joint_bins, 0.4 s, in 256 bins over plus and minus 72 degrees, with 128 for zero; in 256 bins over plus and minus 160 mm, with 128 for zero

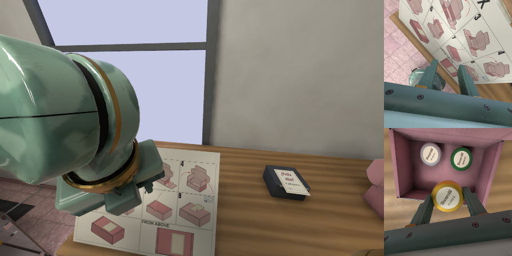R joints 121 122 -71 45 108 -127 -9, -18 -817 115, 14 -7 -99, -48 -88 0, 57. L joints 126 11 -79 118 134 -116 149, 374 -26 262, 39 -8 -92, 1 -100 10, 40. Torso joints 267. Base. Camera 176 -44 483, 79 -42 -44, -47 -88 0

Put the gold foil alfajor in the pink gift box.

127 122 136 110 116 136 118 127 128 128 128 128 128 128 128 92 128 128 128 128
